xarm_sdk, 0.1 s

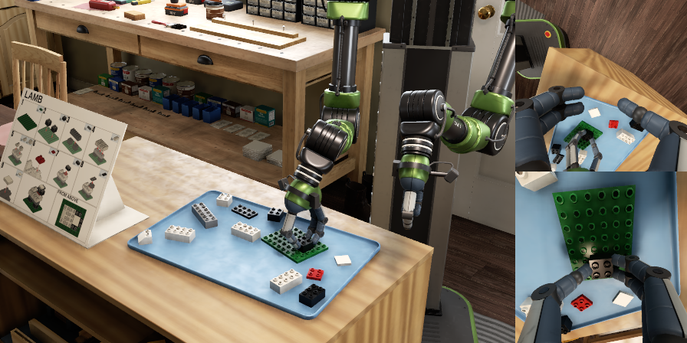R 516 -272 32, -1 4 -100, -75 66 3, 25, tips 0 -21 144, 12 22 146, -12 22 146. L 572 -49 134, 0 0 -100, 99 -12 0, 42, tips 0 30 130, 12 -29 131, -12 -29 131. Base. Camera 1806 -136 827, -89 -17 -43, -18 98 -1
right.set_servo_cartesian([516.3, -271.7, 32.0, 178.1, 1.0, -131.1])
right.set_gripper_position(169)
right.move_thumb(0.0, -20.5, 143.8)
right.move_index(11.5, 21.7, 145.6)
right.move_middle(-11.5, 21.6, 145.7)
left.set_servo_cartesian([572.3, -49.1, 134.3, 179.9, -0.1, 82.9])
left.set_gripper_position(282)
left.move_thumb(0.0, 29.9, 129.6)
left.move_index(11.5, -29.0, 130.6)
left.move_middle(-11.5, -29.0, 130.6)
base.move(0.0, 0.0, 0.0)

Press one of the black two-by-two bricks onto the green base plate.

right.set_servo_cartesian([513.0, -271.0, 20.8, 177.5, 0.7, -131.1])
right.set_gripper_position(71)
right.move_thumb(0.0, 3.6, 133.3)
right.move_index(11.5, 1.7, 138.5)
right.move_middle(-11.5, 1.8, 138.5)
left.set_servo_cartesian([572.8, -49.2, 134.1, 179.9, -0.1, 82.9])
left.move_thumb(0.0, 30.1, 129.6)
left.move_index(11.5, -28.6, 130.5)
left.move_middle(-11.5, -28.6, 130.5)
base.move(-0.1, 0.0, 0.0)
